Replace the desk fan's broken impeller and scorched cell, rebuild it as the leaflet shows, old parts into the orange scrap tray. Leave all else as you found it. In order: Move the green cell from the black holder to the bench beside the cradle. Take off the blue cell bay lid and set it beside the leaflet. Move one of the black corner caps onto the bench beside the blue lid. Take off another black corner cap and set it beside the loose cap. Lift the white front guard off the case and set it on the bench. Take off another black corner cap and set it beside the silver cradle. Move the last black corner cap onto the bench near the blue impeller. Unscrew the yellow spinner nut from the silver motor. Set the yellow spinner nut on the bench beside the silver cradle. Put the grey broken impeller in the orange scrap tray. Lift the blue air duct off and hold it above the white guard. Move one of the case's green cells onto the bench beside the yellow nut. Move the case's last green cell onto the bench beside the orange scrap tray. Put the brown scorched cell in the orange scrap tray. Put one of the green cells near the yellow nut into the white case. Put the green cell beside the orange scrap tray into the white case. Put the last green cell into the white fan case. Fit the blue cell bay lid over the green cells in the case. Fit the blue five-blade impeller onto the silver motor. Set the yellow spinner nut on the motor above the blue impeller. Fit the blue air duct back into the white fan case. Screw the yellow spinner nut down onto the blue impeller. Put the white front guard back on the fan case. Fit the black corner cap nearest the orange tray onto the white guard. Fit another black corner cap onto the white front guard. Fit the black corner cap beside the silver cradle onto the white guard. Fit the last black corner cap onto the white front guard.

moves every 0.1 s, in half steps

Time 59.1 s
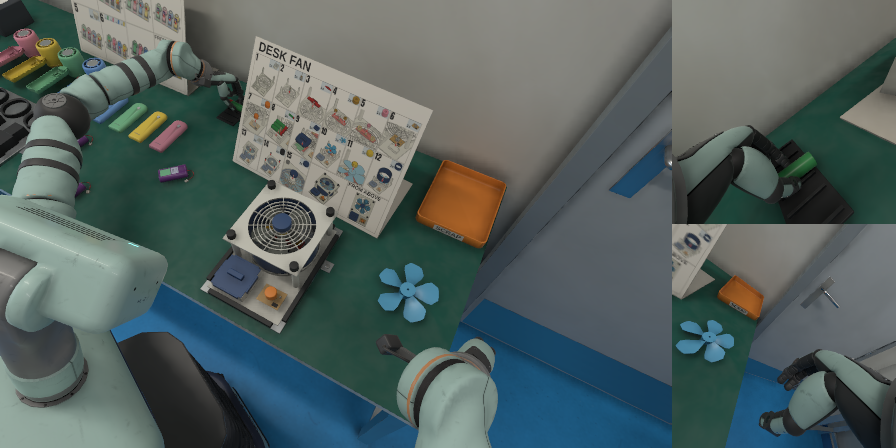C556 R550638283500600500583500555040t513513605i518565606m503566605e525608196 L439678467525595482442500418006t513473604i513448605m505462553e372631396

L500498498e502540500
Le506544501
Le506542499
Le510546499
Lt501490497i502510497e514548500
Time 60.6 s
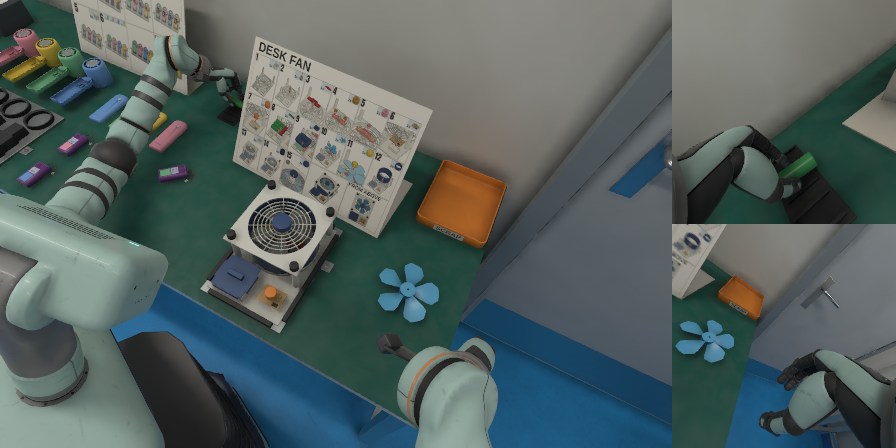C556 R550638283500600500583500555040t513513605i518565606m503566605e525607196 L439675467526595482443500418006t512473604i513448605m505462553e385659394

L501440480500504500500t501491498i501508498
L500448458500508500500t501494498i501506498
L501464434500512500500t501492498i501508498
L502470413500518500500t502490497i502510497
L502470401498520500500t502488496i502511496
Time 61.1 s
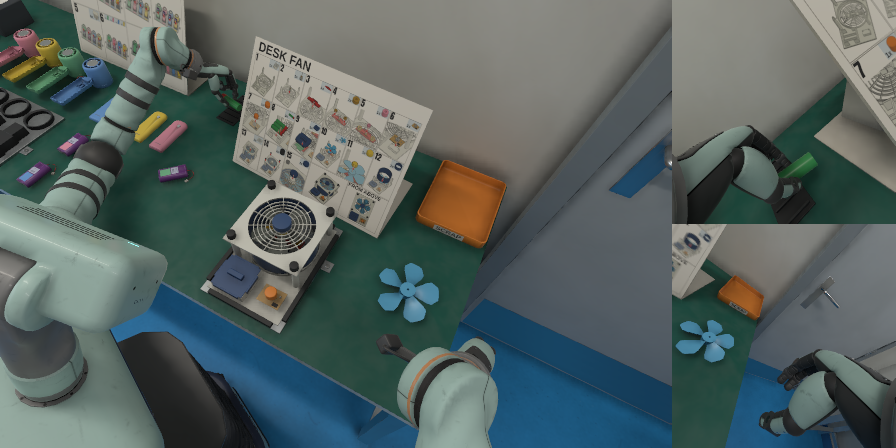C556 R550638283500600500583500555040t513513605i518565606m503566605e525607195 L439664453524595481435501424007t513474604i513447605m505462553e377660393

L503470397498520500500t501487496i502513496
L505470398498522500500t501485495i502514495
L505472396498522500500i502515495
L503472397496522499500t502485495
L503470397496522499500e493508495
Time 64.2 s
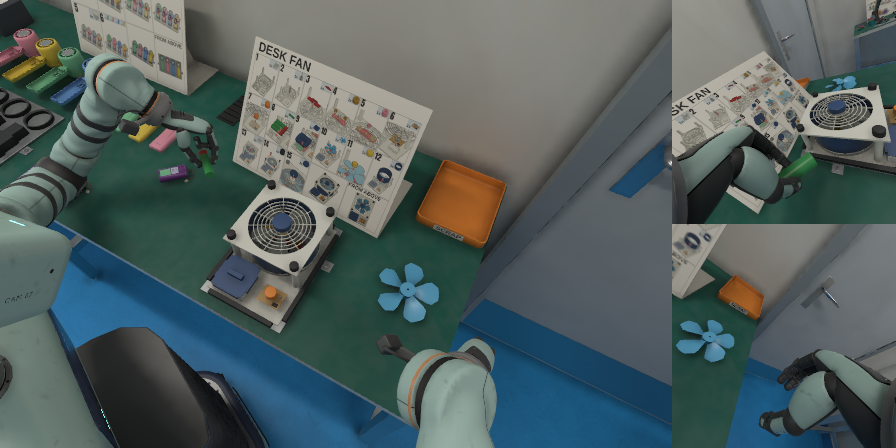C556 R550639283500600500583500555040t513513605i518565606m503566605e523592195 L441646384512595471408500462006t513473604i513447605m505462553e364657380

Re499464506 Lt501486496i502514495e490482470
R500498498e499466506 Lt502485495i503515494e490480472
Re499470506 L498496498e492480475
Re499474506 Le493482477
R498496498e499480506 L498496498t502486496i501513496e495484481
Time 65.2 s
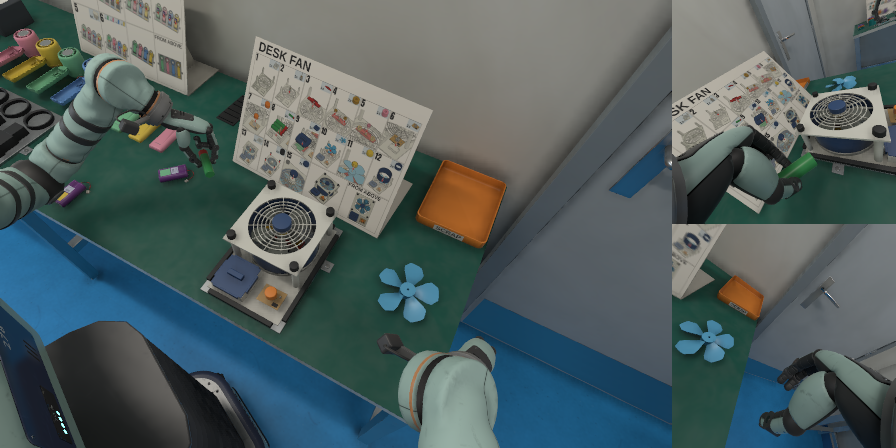C556 R550638283500600500583500555040t513513605i518565606m503566605e522580196 L441646384512595471408500462007t513474604i513447605m505462553e360650369

hold
hold
hold
L498476498
L501460496
L514464488500506500500
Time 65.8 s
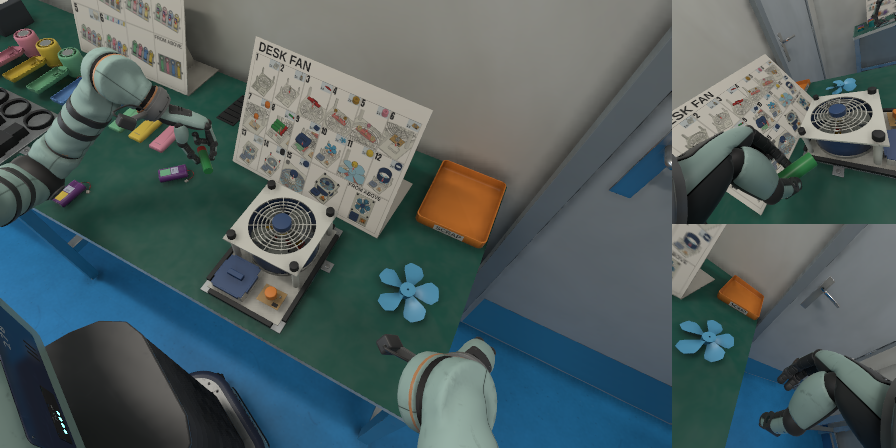C556 R550638283500600500583500555040t513513605i518565606m503566605e522580196 L441643384512595471408500462007t513474604i513447605m505462553e360647371

L532476476500512500500
L554488459500520498500
L574494446498526498500t501493498i501507498
L583494439498530500500
L586494438500530498500t501491498i501509498
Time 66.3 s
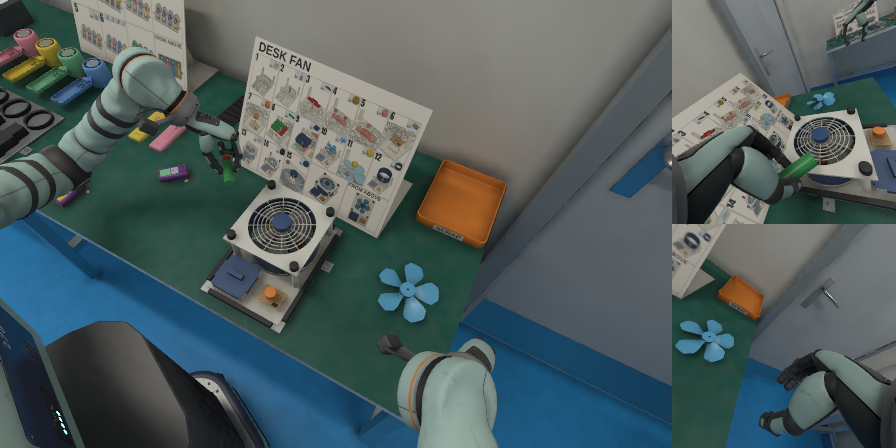C556 R550638283500600500583500555040t513513605i518565606m503566605e522580196 L455639374507595469402500478007t513474604i513447605m505462553e376644376

L586496438500530498500t502489497i502511497
L586496436498532498500t502488496i502512496
L586496436498532498500t502486496i503514495
L586500438498530498500t501485495i502515494
L585514440499530496500
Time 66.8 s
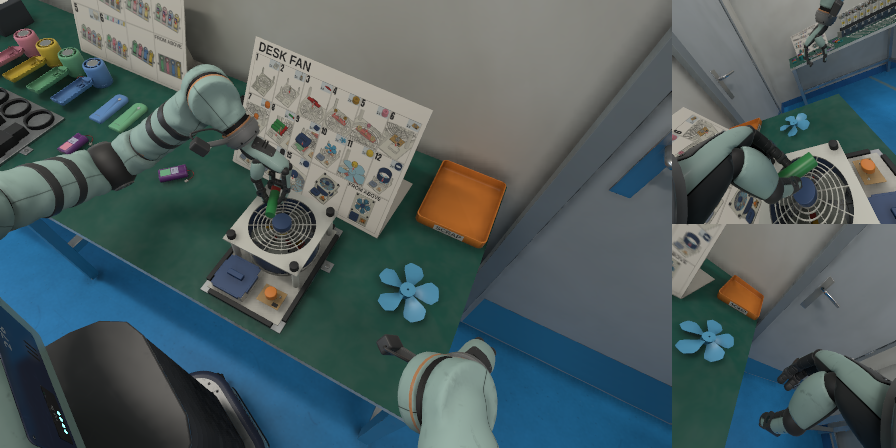C556 R550638283500600500583500555040t513513605i518565606m503566605e522580196 L481639355496594467401499511006t513473604i514448605m505462553e400641374

L581528441501530496500e580502461
L573546444500526498500t502485495
L566560449498524498500
L563568453498522498500
L561570454500522498500
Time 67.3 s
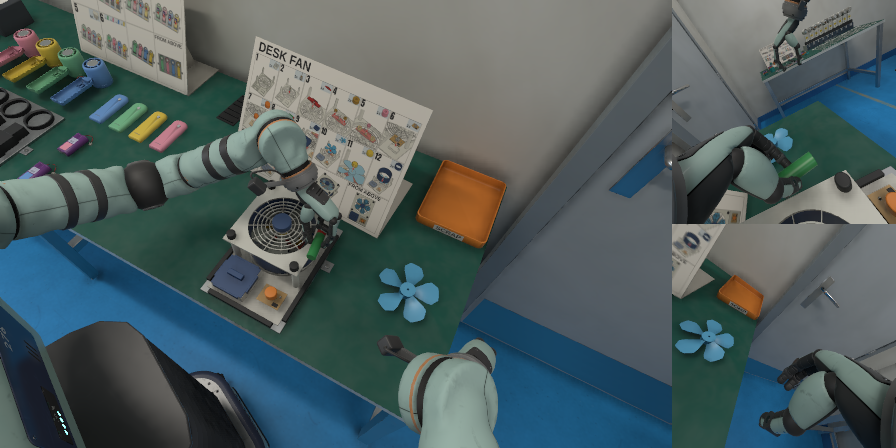C556 R550638282500600500583500555040t513513605i518565606m503566605e522580196 L501653341488594468407500536006t513473604i513448605m505462553e418642363

L561570454500522498500
L559570454501520496500
L552564461501518496500e552478461
L541554469500514498500e547468470
L523546483500508498500e530482476
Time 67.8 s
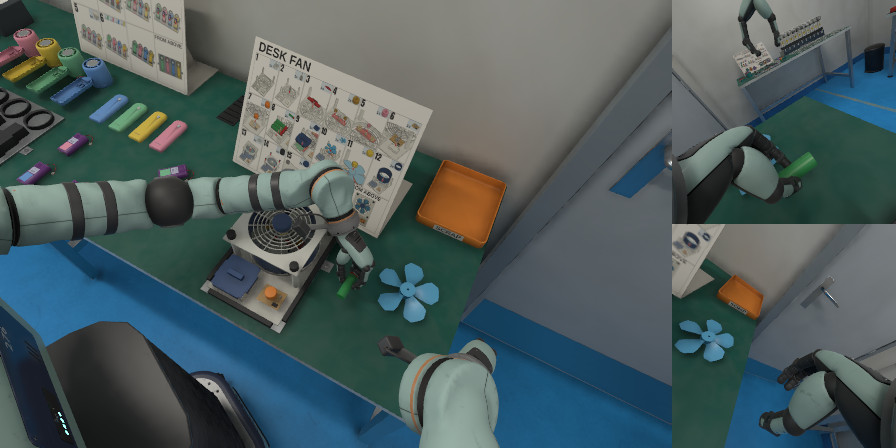C556 R550639282500600500583500555040t513513605i518565606m503566605e522580196 L515671330483594470414501552006t513473604i513448605m505462553e433637351

L505542493e513500480
L498530500
L496516499t501488497i502511497
L496506499t500496499i500504499
L498500500t500501500i500499500
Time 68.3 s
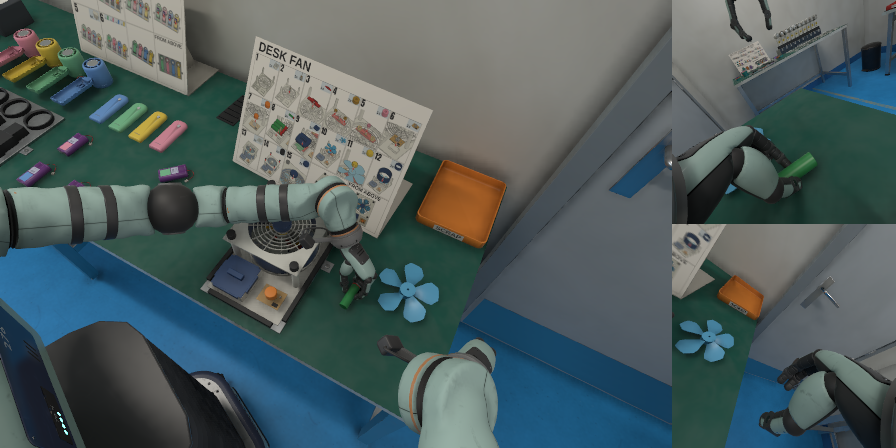C556 R550638282500600500583500555040t513513605i518565606m503566605e522579196 L517680329483594471416501554006t513473604i513448605m505462553e434638348

Li500499500
Lt500502500i500498500
Lt500502500i500498500
Lt500503500i500497500
Li500498500
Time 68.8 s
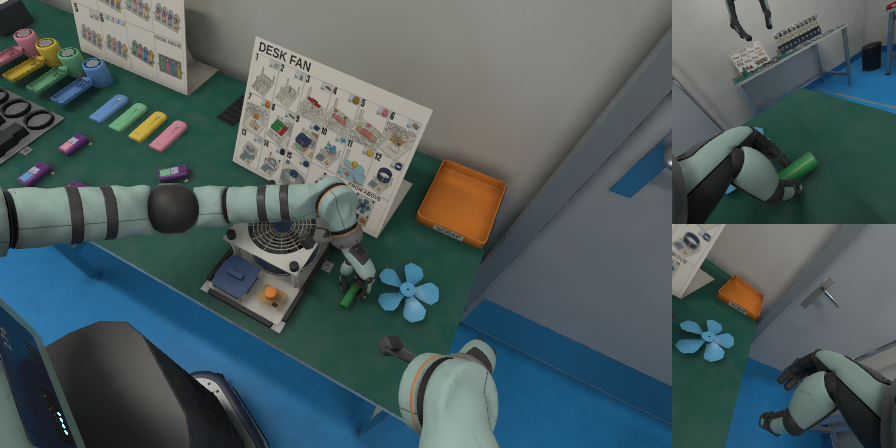C556 R550638282500600500583500555040t513513605i518565606m503566605e522579196 L518680329483594471415501553011t513477604i513445605m505462553e434638348

Lt500502500i500498500m500501503
Lt500502500m500500505
Li500499500m500500505
Li500499500m500500505
Lm500499503
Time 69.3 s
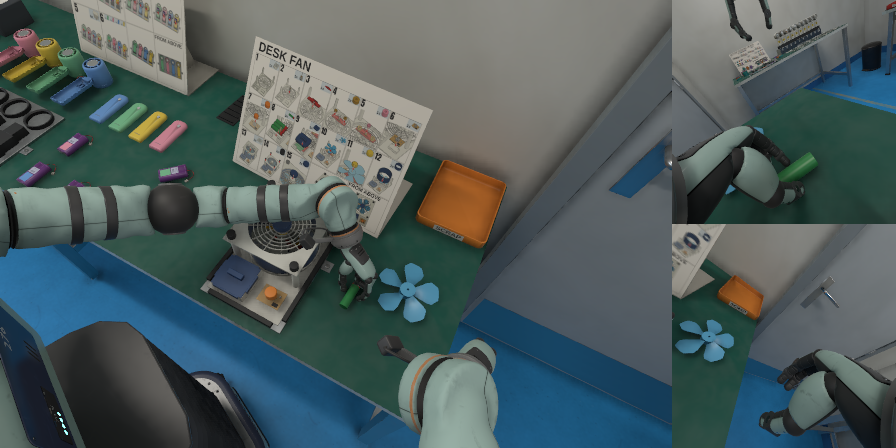C556 R550638282500600500583500555040t513513605i518565606m503566605e522579196 L518680329483594471415501553015t513479604i513442605m506463558e434638348

Lm500500502
Lm500500502
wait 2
L496496501m500500501
L494496501
hold
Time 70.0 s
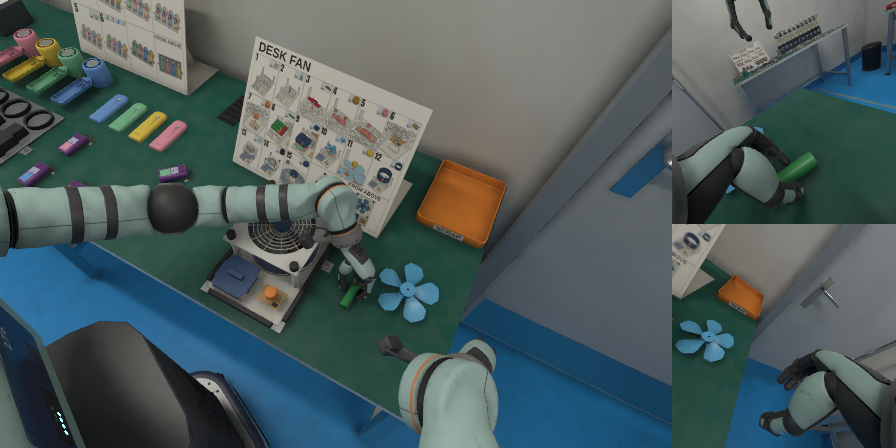C556 R550638282500600500583500555040t513513605i518565606m503566605e522579196 L517680329483594471415501553015t513480604i513442605m506463562e434638349

L496496501
hold
hold
L496470499
L496442499
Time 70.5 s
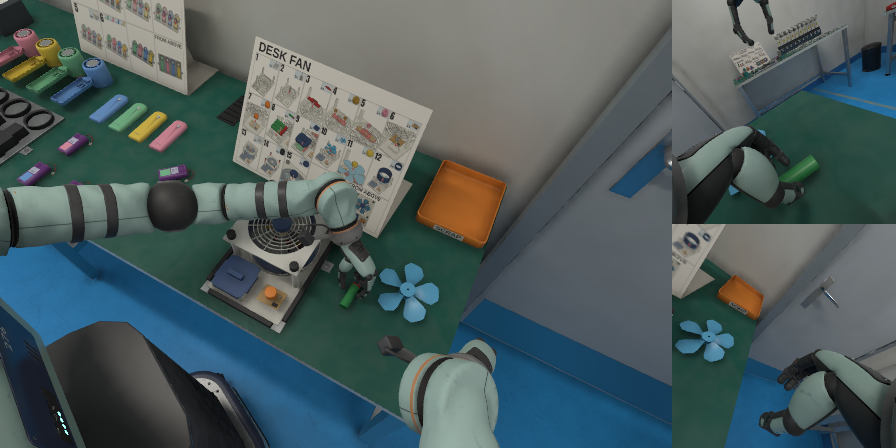C556 R550638282500600500583500555040t513513605i518565606m503566605e522579196 L517676329483594471415501553015t513480604i513442605m506463562e434637349

L496422499
L496408499
L496400497
L496400499
L496414499
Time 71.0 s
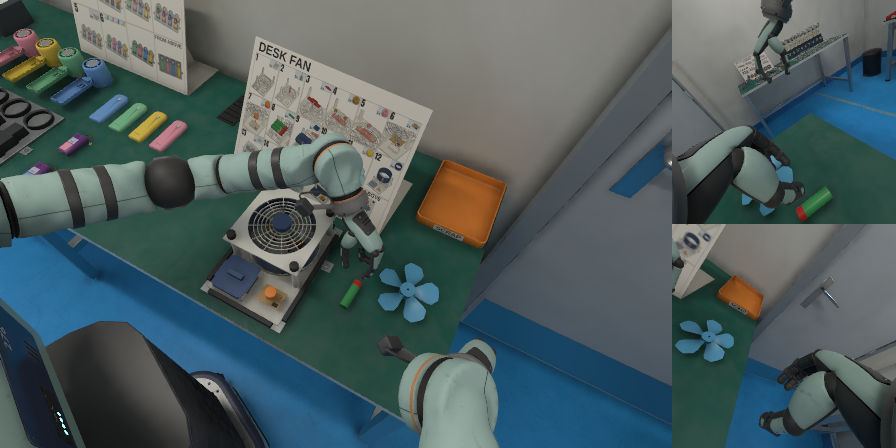C556 R550638282500600500583500555040t513513605i518565606m503566605e522579196 L517651329483594471415501553015t513480604i513442605m506463562e435628356

L498434500
L498464500
hold
L496496501
hold
L496496499 B500500501
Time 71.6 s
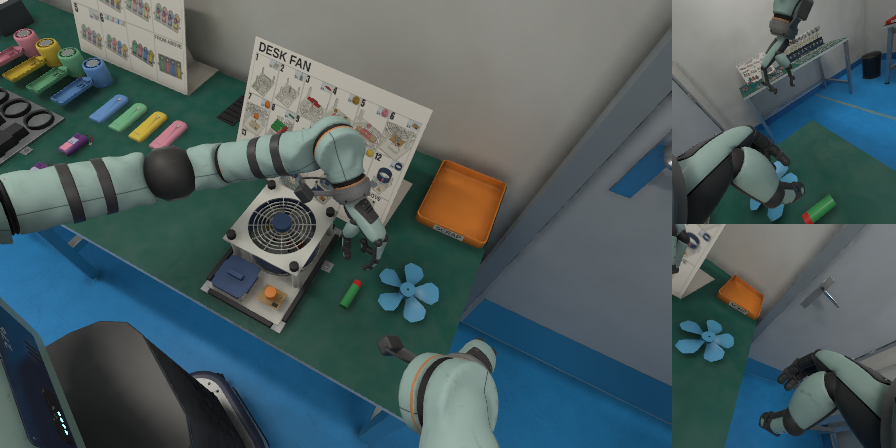C556 R550638282500600500583500555040t513513605i518565606m503566605e522579196 L517645329483594471415501553015t513480604i513442605m506463562e436624357

B500498506
B499494517
B499490529
B499486541
B499482551
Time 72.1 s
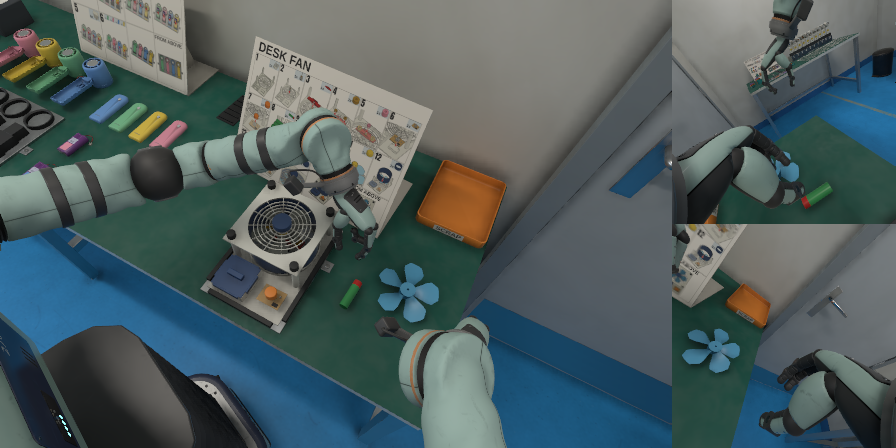C556 R550638290500600500579500561040t513513605i518565606m503566605e528579203 L514645334485594470412501548015t513480604i513442605m506463562e429624356

B498478560
B498476567
B499475572
B499474574
B498473575
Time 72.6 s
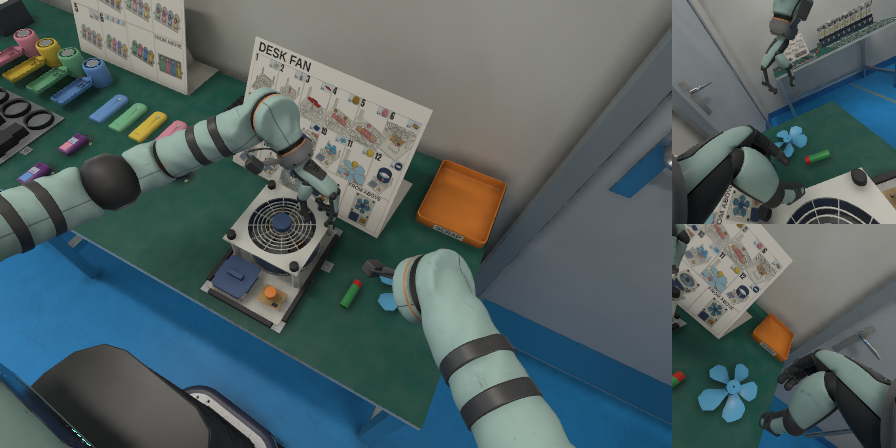C556 R545638315500600500562500578040t513513605i518565606m503566605e546579228 L499645349493594467403501525015t513480604i513442605m506463562e411624350

B499474574
B499475571
B498477566
B498480558
B499483549
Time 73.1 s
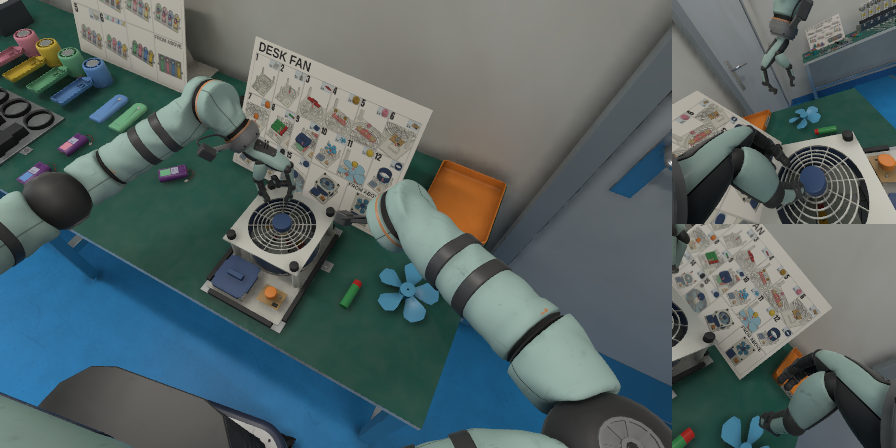C556 R531638343500600500537500593040t513513605i518565606m503566605e557579256 L478645363502594466400501496015t513480604i513442605m506463562e395624339

B499486539
B499490528
B500494515
hold
hold
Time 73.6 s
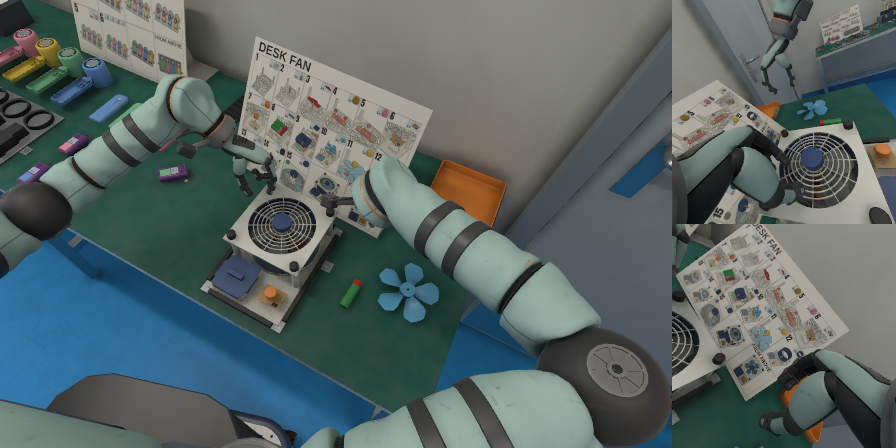C556 R526638351500600500528500596040t513513605i518565606m503566605e559579266 L470645366506594467401501487015t513480604i513442605m506463562e390624335

hold
hold
hold
hold
hold
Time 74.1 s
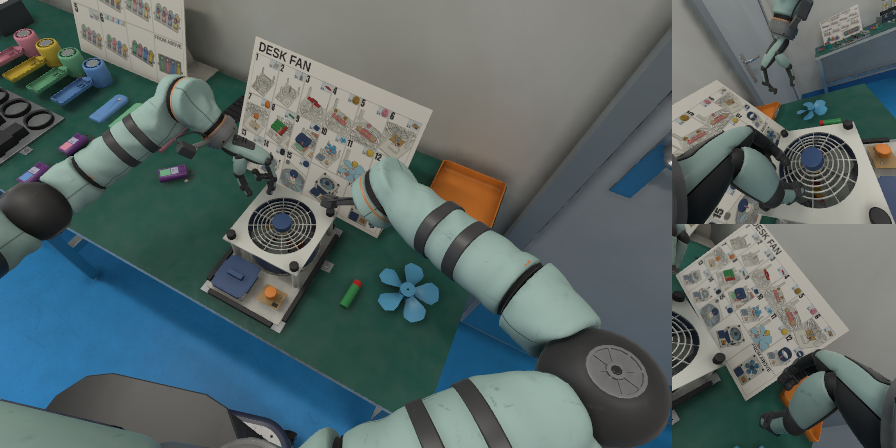C556 R526638351500600500529500596040t513513605i518565606m503566605e559579266 L470645366505594467401501487015t513480604i513442605m506463562e390624335

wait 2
Lt500503501i500496501
Lt499512502i499486502
Lt500522501i500477500
Lt500526498i500475497m500501501
Lt501520497i501482497
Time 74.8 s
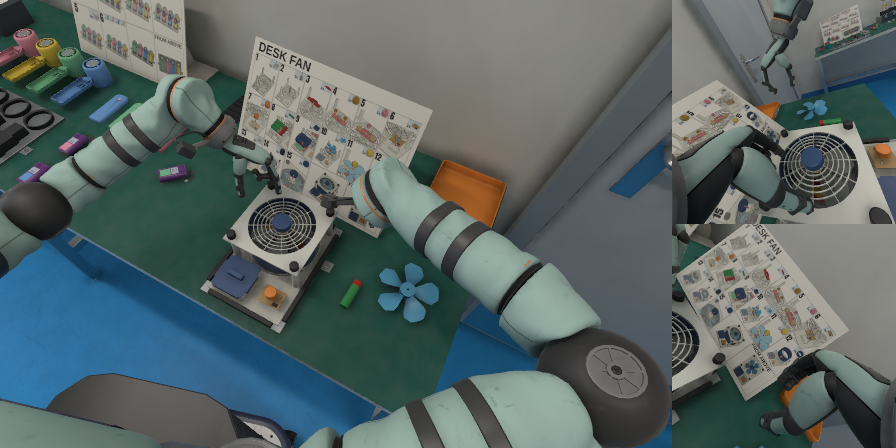C556 R526638351500600500529500596040t513513605i518565606m503566605e559579266 L470645366505594467401501487039t512495606i512424607m506463562e390624335

hold
hold
hold
R463504503500486500500t500503500i500497500m500498500 L487496464510518497500t500494501i500502501
R428512506500470500500t500509500i500491500m500492500 L474496428523538497500t500491499i500508502
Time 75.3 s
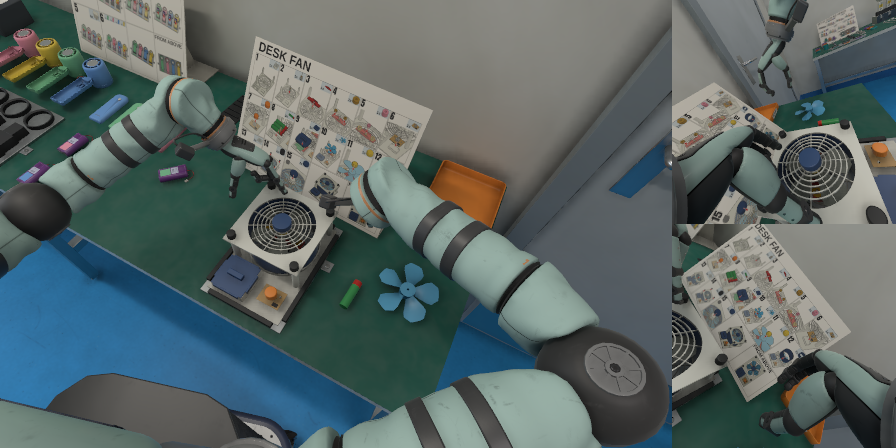C556 R523639351500600500524500597040t513513605i518565606m503566605e558580268 L470645363504595470400502492059t513509604i513411604m506464563e388625335

R406516509500462500500t500513500i500487500m500488500 L467496408527548496500t500487494i500511497
R396518509502458500500t500512500i500491500m500488500 L464496400529554496500t500487488i500512493
R393518511502456500500t500505500i500493500m500494500 L465498404527552498500t500489488i500509489
R395520511500456500500t500504500m500496500 L470502417523546497500t500497493i500508488
R402520510500460500500t501508498i500492498m500497499 L479518438516534498500t500497496i500503494
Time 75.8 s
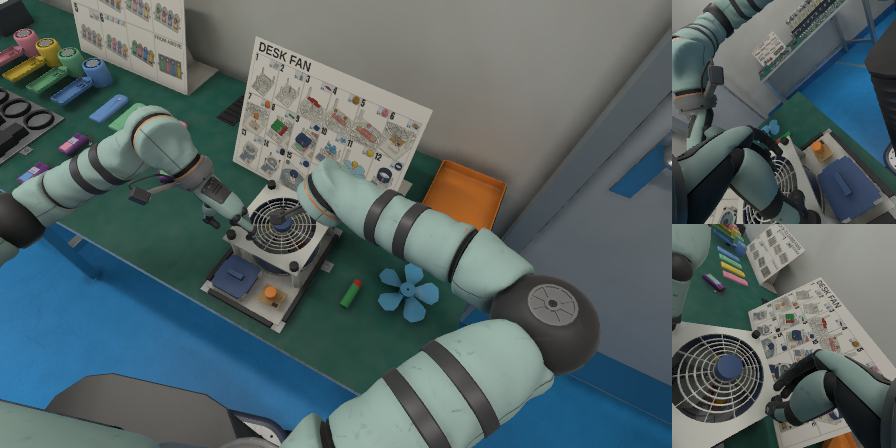C556 R496645355500600500485500599014t513526605i518552606m503553606e552584282 L461645339500600496407502538032t513491592i513429595m506464563e376630334

R412518508500464500500t500502500i500499500m500498500 L485538462510520499500i500503496
R435522505500472500500i500501500 L493564481504510501500t500499500i500500501m500500499
R461526503502484502500 L497584492500504500500t499496500i500504500m500500498e494550473
R482528499502492502500 L499582496t500498500i500500499m499500500
R496526499t500499500 L498564498t500495498i500503498m500500499
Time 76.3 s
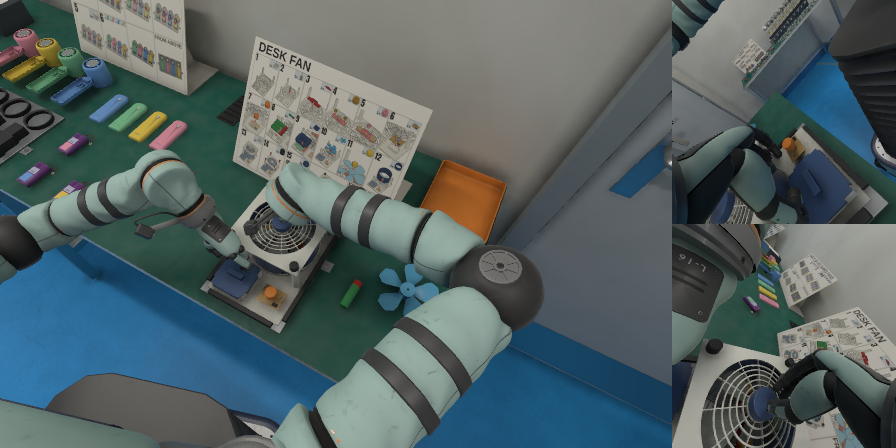C556 R481652357500600500464500593010t513528605i518551605m503551605e547589291 L459663335500600500411500546027t513488591i513433592m505464562e373641329

R500524498 L498534498t501493498i501508497m500500498
R498518498 Lt500502500i500499500m500500501
Li500497501
L500498500i499495501
hold
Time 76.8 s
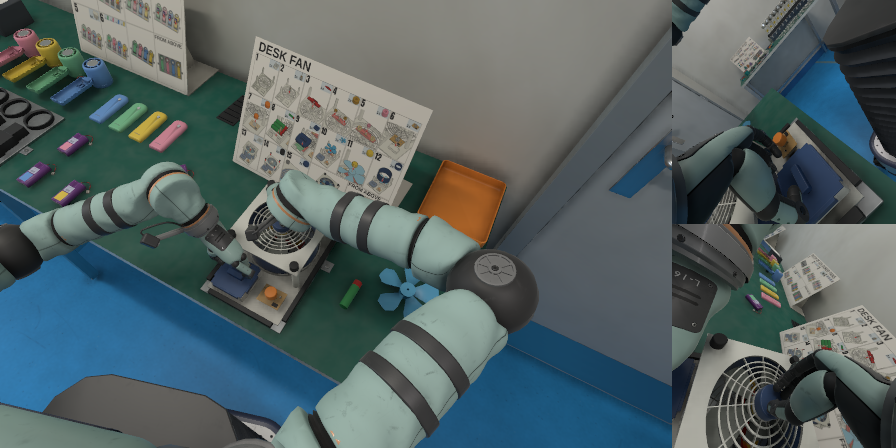C556 R481655357500600500464499593011t512528604i518551605m503551605e547591292 L459668334500600500411500546027t513487591i513433592m505464562e372643327

Rm500501500
hold
hold
Rt501499500
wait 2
Rt502500500
Ri500501500
Rt502500501 L500498500
hold
L500498502
hold
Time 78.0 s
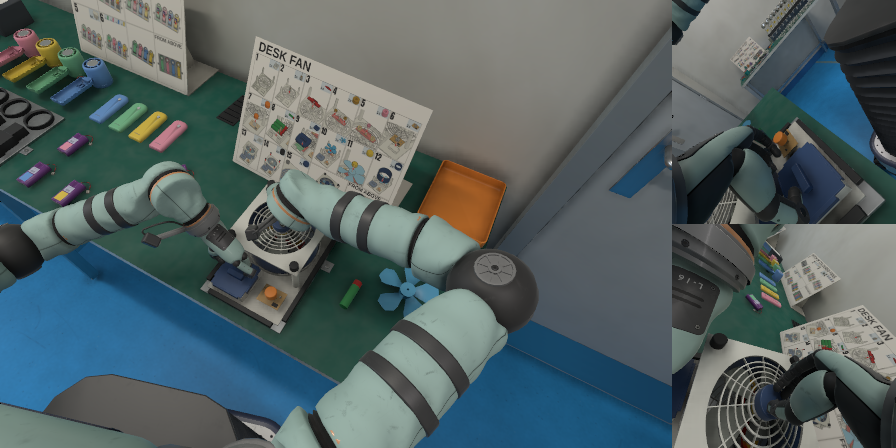C556 R481655357500600500464500593011t512528604i518551605m503552605e546591292 L459668335500600500411500546028t513489591i513432592m505464563e373643327

hold
L500514500
Rt503499500 L500528500
L498532500
L498528500
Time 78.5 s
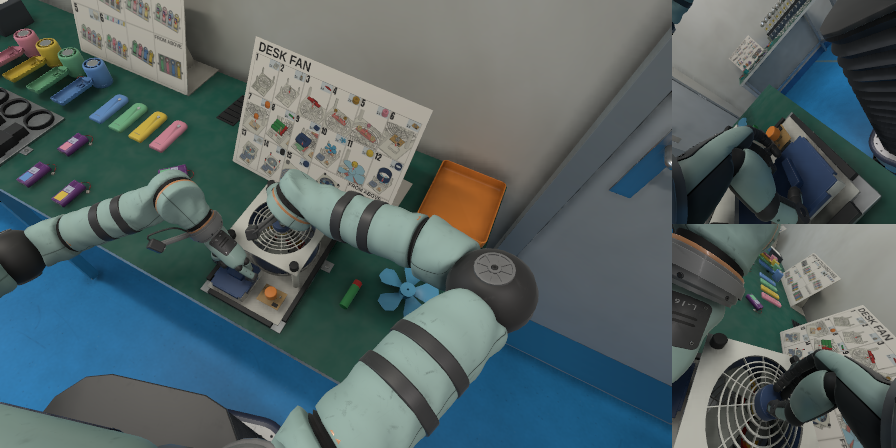C556 R481655357500600500464500593011t512528604i518551605m503551605e546591292 L459674335500600500411500546028t513489591i513432592m505464563e373645326

L498516500
Rt503499501
R500510498m500499500 Lt499500500
Lt500498500i500503500
Lt501494500i501505500
hold
Rm500501500 Li501505500
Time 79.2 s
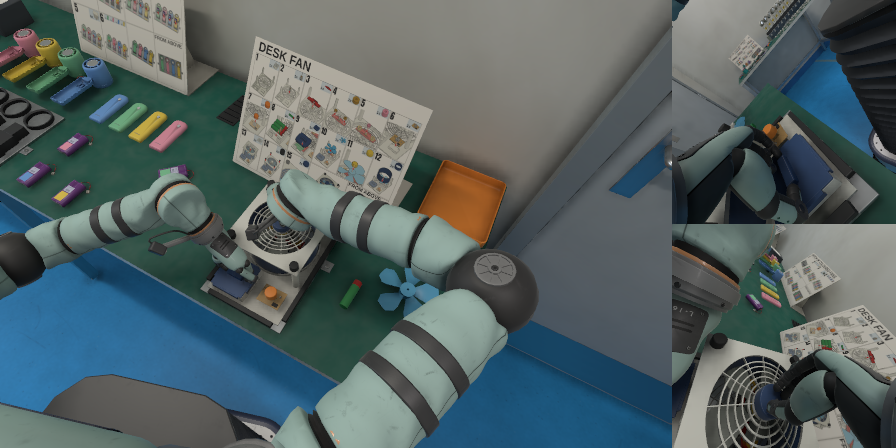C556 R481655357500600500464500593011t512528604i518551605m504550605e546591292 L459676335500600500411500546023t513485591i514436591m505464563e372646325

Rt503498501 Lt500502500i501505500
Ri500500501
Li499500500
Lt501492498i501507497m500500498
Lt501483495i502515493m500500497
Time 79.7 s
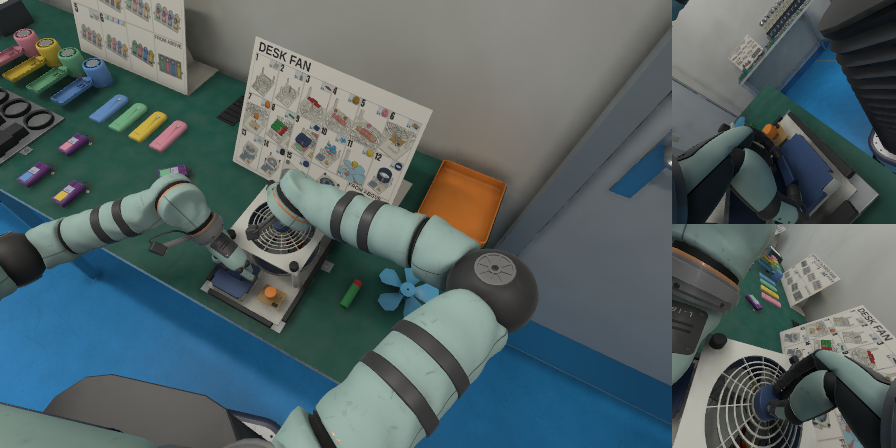C556 R481655357500600500464500593011t513528605i518550606m503551605e546591292 L459676335500600500411500546023t513486591i514439591m505464563e372646325

Ri500501500 Lt502477493i504520490
Lt502479493m500500497
Lt502477492i504522490m500500497
Li503522489
Rt503498500i500501500 Lm500500497
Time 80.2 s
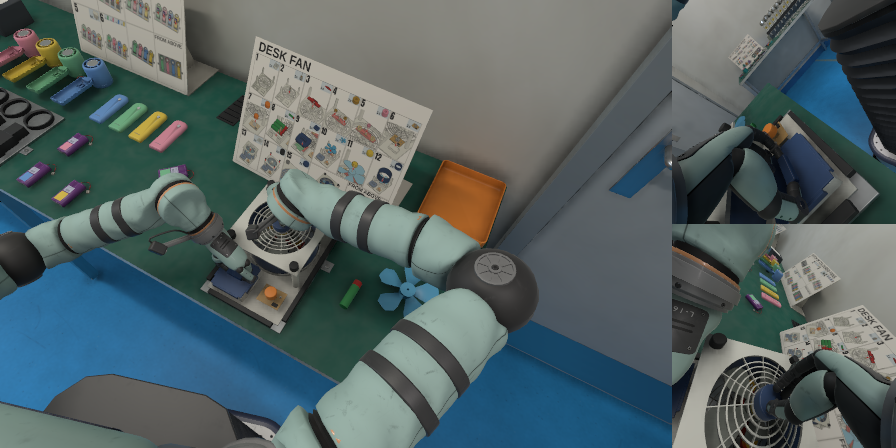C556 R481655357500600500464500593011t513528605i518551606m503551605e547591292 L459676335500600500411500546019t514484591i515440591m505464558e372646325

Lt502477490
hold
L500494500m500500498
L500488498
Ri500502500 L499480496
L495472491m500499498
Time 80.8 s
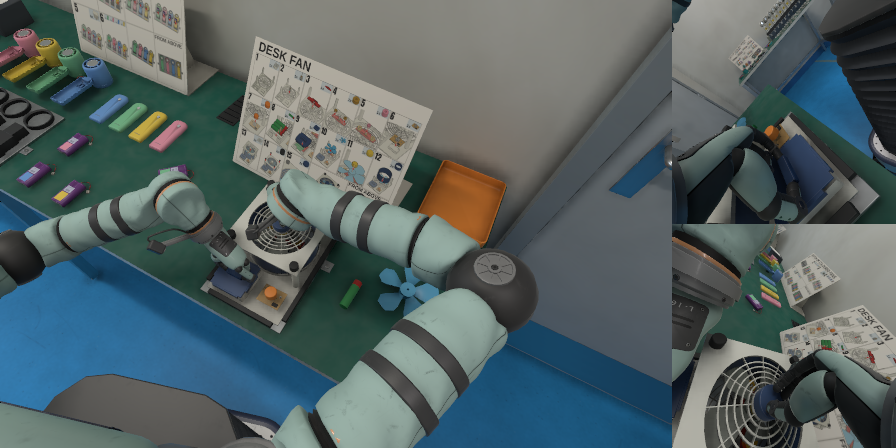C556 R481655357500600500464500593012t513527604i518551605m503551605e547591292 L459674334500600500411500546019t514483591i514440592m505464554e372645326

Rt503499501 L488466482
Rt502500500i500501500 L483460477498498500500
Rt501507498i500495499m500497499 L485448494498492500500
Rt501514495i500491497m500495498 L487438518500486500500
Rt502518494i499488496m500494498 L489436537500480500500
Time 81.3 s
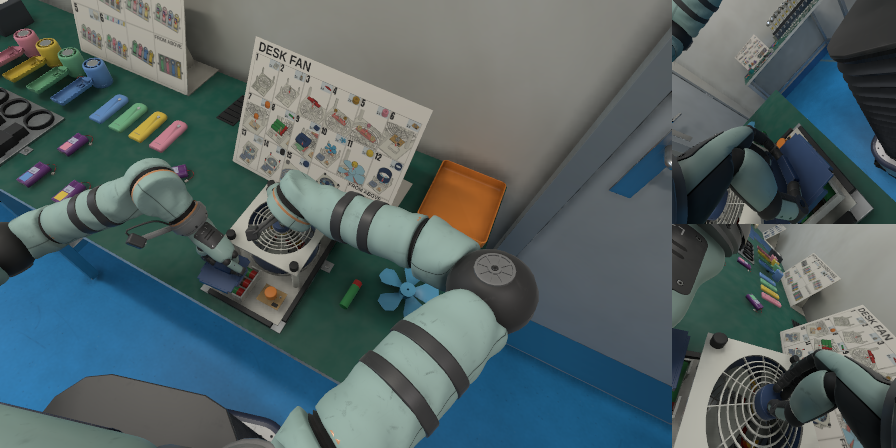C556 R481655357500600500464500593005t513531603i518548604m504549604e547591292 L456661333500600500409500541020t515483591i514440592m505463553e369641328

Rt502514495 L487440551500474500500
Rt499491503i500507502m500504502 L482460566500464500500
Ri501509503m500507503 L482482582500452500500
Rt500490503i501510503m500508503 L484494595500446500500
Rt500490503i501510503m500507503 L489498604500442500500e508500501
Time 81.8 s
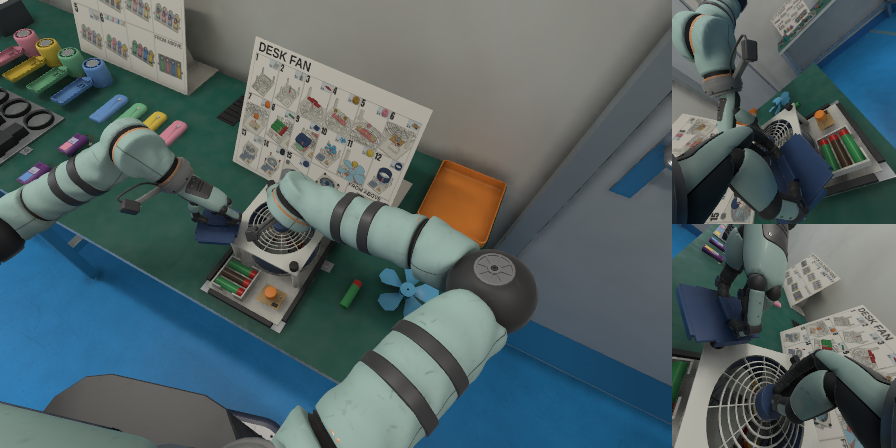C556 R481655357500600501464499593001t513534602i518547604m504549604e547591292 L452652353500600500400500504020t515483591i514440592m505463553e366636331

Rt500490503i501510503m500507503 L497500607502442500500
Rt500489503 L504506602502444500500
Rt500489503i500509503 L509522590502450500500
Rt500489503 L515542579504456501500
Rt500489502m499505502 L518562571504458501500
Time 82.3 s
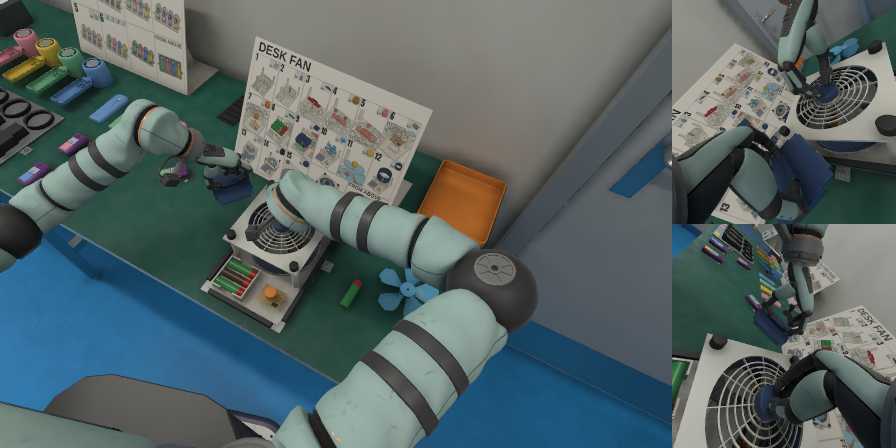C556 R481655357500600501464499593009t513530604i518551605m504552605e547591292 L453657380500600499410500456020t515483591i514440592m505463553e375635332

Ri500508502 L519574567502462500500
Rt500490502 L516574559502466500500
Rt500491502m500503502 L514566546504472501500
L508558527504484501500
Rm500502501 L503548508t500478490e513506494
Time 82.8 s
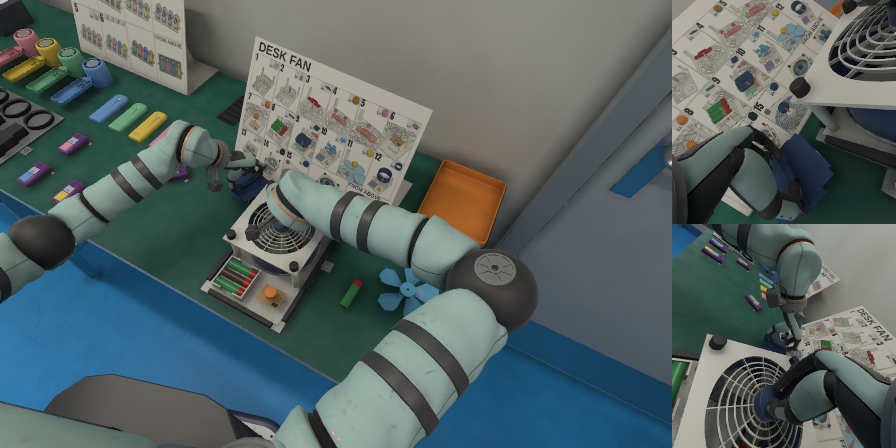C556 R481655357500600501464499593013t513527605i518552606m503553606e547591292 L457676394500600499425500433020t515483591i514440592m505463553e387638329

Rm500502501 L500534502502498500500e504502499
L500520500t500482493i504518491
Rt499492501i501505501 L500510498t500494498i501507498
Rm500501501 Lt501501500i499500500
Ri501504501 Lt501502500i497499500
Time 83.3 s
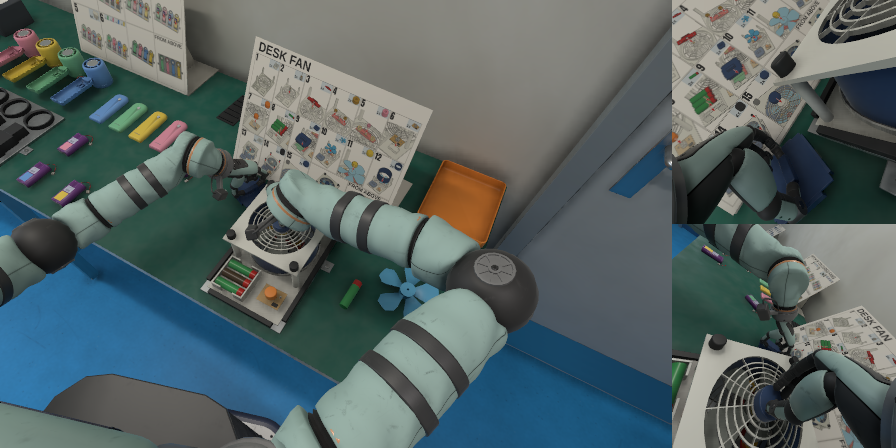C556 R481655357500600501464499593014t513527605i518553606m503552606e547591292 L458681394500600500426500433020t514483591i515440592m505463553e387639328

Ri501504500 Lt501503500i499498500
Ri500503500m500501500 Lt500503500i499498500
Rm500501500 Lt499505500i499494500m500500502
Rt499494501i499497499 Li499493499m500500505
Ri500496499 Lt498504499i499493499
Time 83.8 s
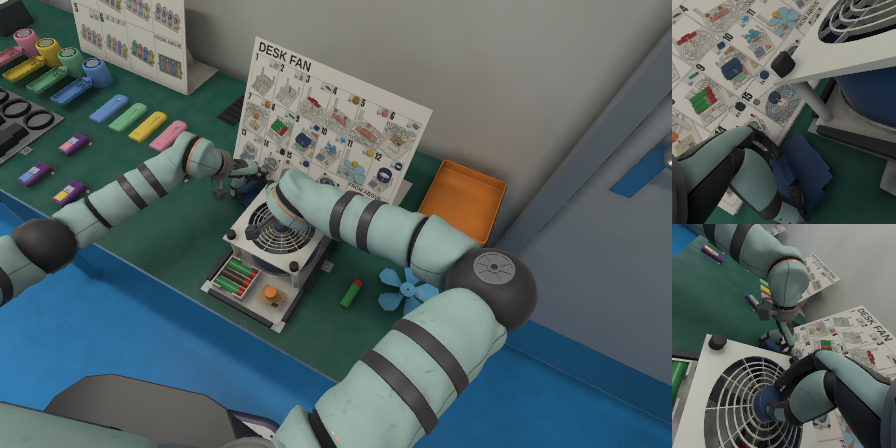C556 R480655357500600500464499593016t513526605i518556606m503552606e546591292 L458681394500600500426500433027t514488591i513435592m505463554e387639328

Ri500496499m500500501 Lt498502499m500500505
Ri500497500 Li500501500m500500505
Rt498495501m500499500 Lt499501499i500502500
Lm500500503
Lt500500499
Rt498496501
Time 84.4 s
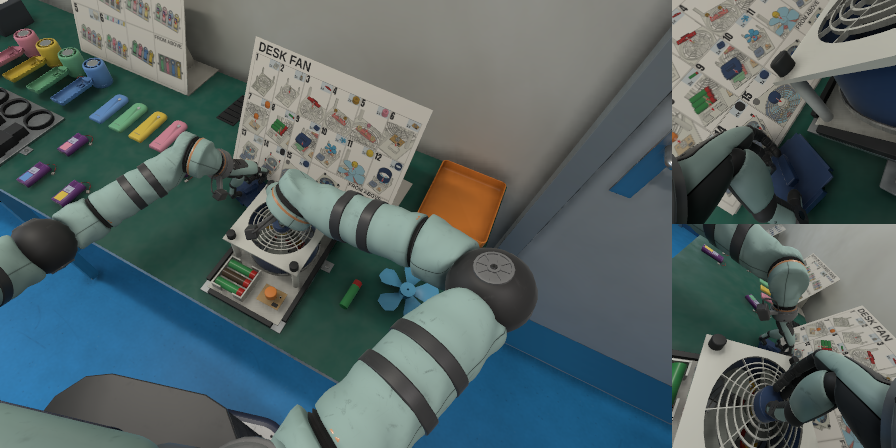C556 R480655357500600500464499593013t513526605i518551606m503552606e546591292 L458681394500600500426500433030t512490591i513432591m505463562e387639328

L500494498t501499500
L500474498
Rt498496501 L500452498t501498500i500503500
Ri500499499 L499448492500504500500t501495500i501505500
Rt498497501 L499450482500510500500t501495500
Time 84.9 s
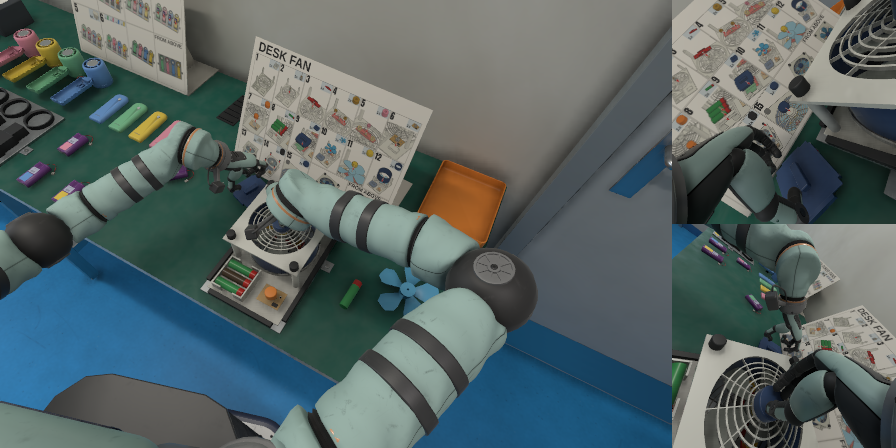C556 R480655357500600500464500593013t513526605i518552606m503551606e546591292 L458675394500600500426500433028t513489591i513433591m505463562e385637330

Rt498497500 L499448464500518500500t501495500i501505500
L500446443500526500500i500503500
L498446429498532500500
L499446421498538500500t500499500
L500456415498542500500t499501500i500502500
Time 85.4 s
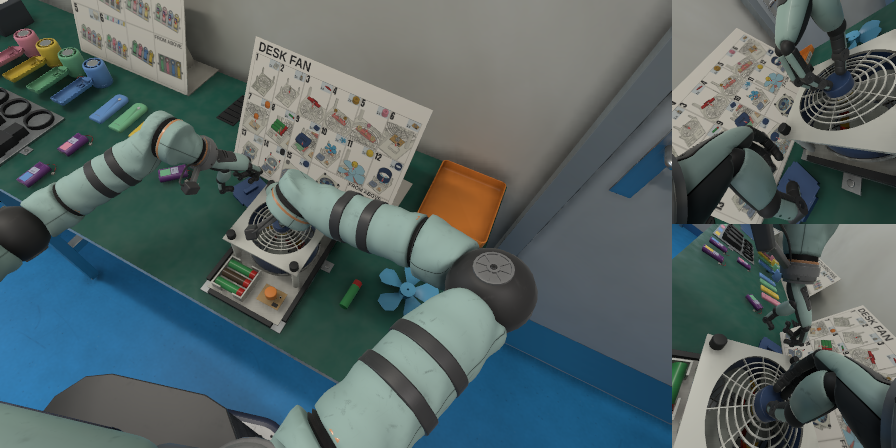C556 R480655357500600500464500593012t513526604i518550605m503551605e546591292 L457659378500600501411501455019t514483591i514439591m505463562e376635332

L499470409498546502500t500495498i501508497m500500498
Rt499498501 L499484407498548502500t500498499i500502499m500501500
L501494409498546500500t500499500i499498501
L501498421496538499500t500502501i499495502m500500501
L501500439496528499500
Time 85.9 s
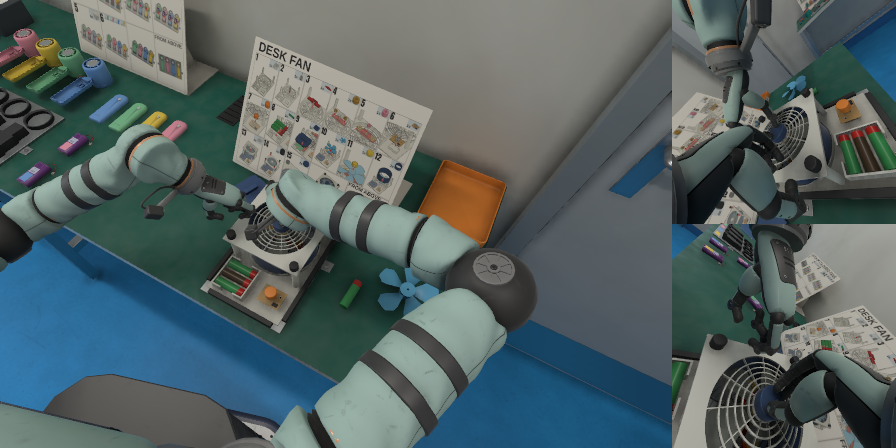C556 R480655357500600500464500593012t513527604i518550605m503551605e546591292 L457655356500600501400501491016t514481590i514441591m505464562e369637331

Rm500499500 L499500467498516500500i500499500
Rt499498501 L499498490
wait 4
Rm500501500
hold
hold
hold
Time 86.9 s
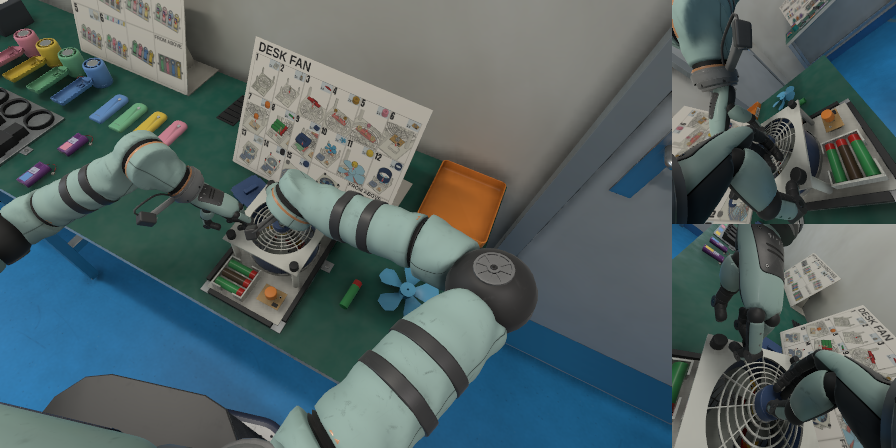C556 R480655357500600500464500593011t513528605i518550605m503551605e546591292 L457656350501600500400501501018t514482591i514439591m505463562e369637331

L500512500
L500524498500502502500
L500526498
L500522500500500500500
L500514500
